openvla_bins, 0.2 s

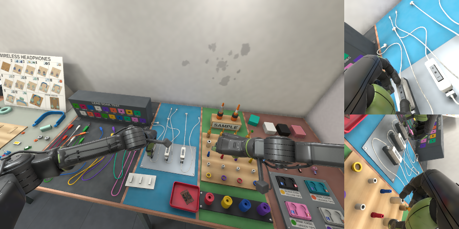R 204 147 580, 15 33 93, -95 -22 23, 26, tips 15 19 125, 15 75 125, 6 43 74, -10 40 66, -22 39 60. L -88 153 662, 0 74 67, -15 66 -73, 17, tips 17 -25 107, 17 -69 108, 6 -44 74, -10 -40 66, -21 -39 60. Base. Camera 586, 0 -75 -67

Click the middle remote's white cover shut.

128 128 128 128 128 128 68 128 128 128 128 128 128 128 128 128 128 128 128 128 128 128 130 122 122 128 128 128 78 128 129 128 127 127 128 128 128 128 128 128 128 128 128 128 128 128 128
